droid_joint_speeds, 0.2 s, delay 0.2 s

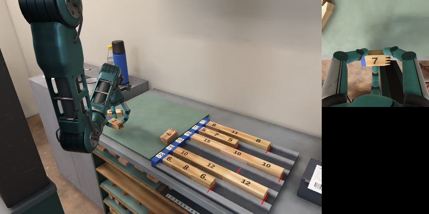R joints -29 -9 129 20 -84 152, 313 173 79, 0 0 -100, -48 -88 0, 44, tips 0 -28 151, 26 15 152, -29 17 152. Torso joints 778. Base. Camera -181 -561 579, 64 61 -46, 67 -74 -5

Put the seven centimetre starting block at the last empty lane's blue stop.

[0.87, 0.33, -0.30, 0.46, -0.35, -0.65, 0.80, 0.000, 0.000, 0.000, 0.000, 0.000, 0.000, 0.004, -0.005, 0.001, 0.000, 0.000, 0.000, 0.00]
